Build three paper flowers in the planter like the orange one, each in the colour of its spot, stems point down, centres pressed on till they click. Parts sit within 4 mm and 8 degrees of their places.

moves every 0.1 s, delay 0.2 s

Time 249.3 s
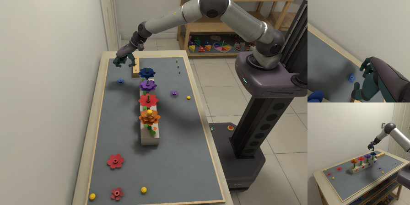C546 R464675483500600498400500494023t517520607i517573608m506543575r490540566l479539560e559576453

R487541508501505500500e486538506
R493534505
R497524502
R499514502501501501500
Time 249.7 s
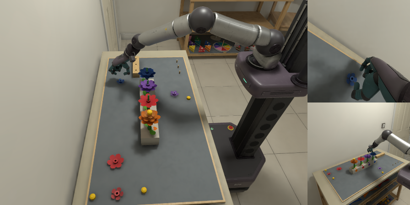C546 R456693487500600500400500502023t517520607i517573608m506543575r490540566l479539560e551595455

R500506501
R501503500
R501501500500500500500
hold
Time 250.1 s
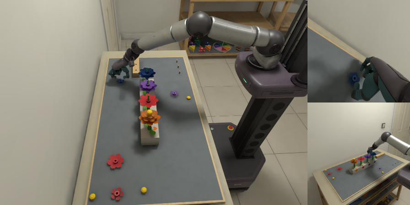C546 R456697488500600501400500503023t517520607i517573608m506543575r490540566l479539560e550598455

R501499501
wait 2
Rt500502500i500499500
R501502500t500505500i500495500
R501505500499500500500
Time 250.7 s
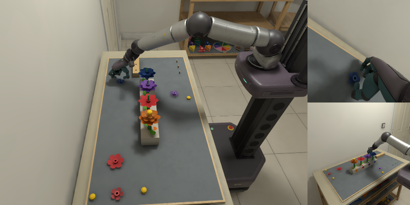C546 R456697488500600501400500503023t517521607i517573608m506543575r490540566l479539560e550598455

R502508500t500504500i500495500
R502509501i500495500
R501509500
R501508500t500502500i500497500
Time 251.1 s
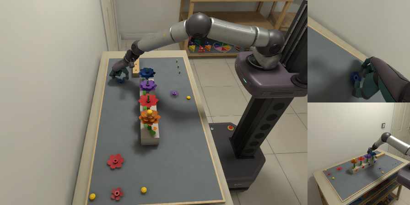C546 R456699488500600500400500503015t517526607i517568608m506543575r490540566l479539560e549599456

R501506500t500503500i500499500
R501503500t500499500i500499500
Rt501501499i501496499m500500498r500500498l500501498
Rt500500499i500499499m500500499r500500501l501500500
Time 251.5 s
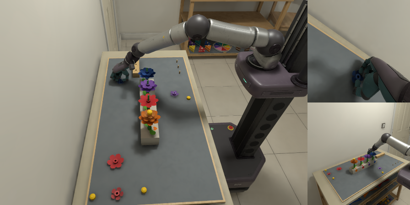C546 R456702488500600500400500503011t517528607i517565608m506543575r490540566l479539560e549601457

Rt500503499i500497499m500500498r500500498l501500499
Rt500501500i499502500m500500501r500500501l500500501
hold
Rt500504501i500496501l500500501
Ri500496501
Rt500504500i500495500
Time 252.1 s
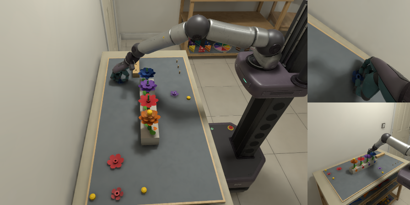C546 R456702488500600500400500503009t517529606i518564607m506543574r490540566l478539559e549601457

Rt500500499i500499499
Rt501502498i501497497m500500498r500500498l500500498
Ri501497498m500500497r500500497l501500497
Rm500500497
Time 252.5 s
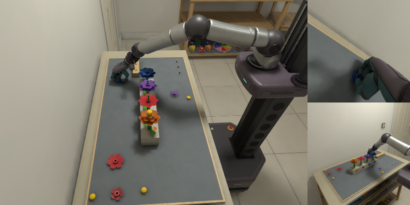C546 R456702488500600500400500503005t517532607i518561608m506543574r490540566l479539560e549601456

Rm500500497r500500497l501501497
Ri500497499m500500497r500500497
R501498500m500500497
R501497500t499502499m500500497r500501498l500501498
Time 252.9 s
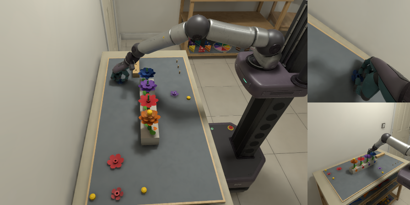C546 R456702488500600500400500503004t518532606i518560607m506543571r490540563l479539556e549601457

R501495500
R501492500
R502483500
R504473499500499500500
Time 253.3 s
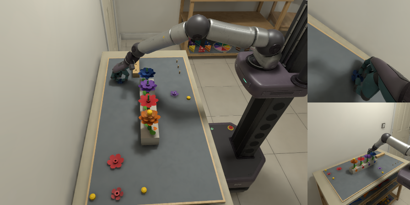C546 R456702487500600500400500503004t518533606i518561608m506543567r490541560l479541554e549601456

R508462497500498500500
R513454495500496500500e513462496
R520449491500493500500
R526447487500490500500
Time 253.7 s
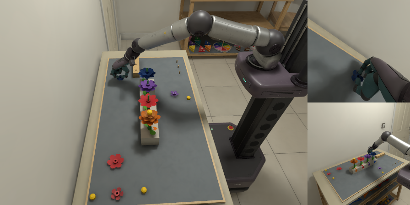C546 R457691487500600500400500502004t517533606i518560608m506543567r490541560l479541554e552591454

R532449483500488500500
R536452481500487500500
R539456479499486500500
R541459478499485499500
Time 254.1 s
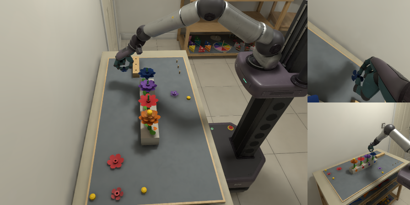C546 R465675483499600500400499492004t517533606i518560608m506543567r490541560l479541554e559577453

R541465479500485499500
R538471480500486499500
R531480484500488500500
R524487488499491500500
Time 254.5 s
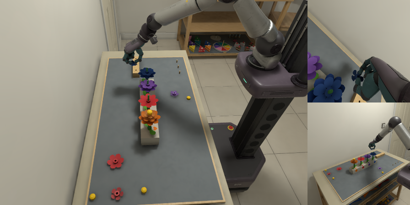C546 R481659474499600500404499472004t517533606i518560608m506543567r490541560l479541554e574558451

R517493493500494500500
R512497495500496499500
R508500496500497499500
R504501498
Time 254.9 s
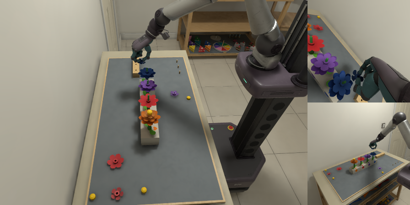C546 R489654470499600500408499462004t517533606i518560608m506543567r490541560l479541554e579553452

hold
R502500501
R502500501
hold
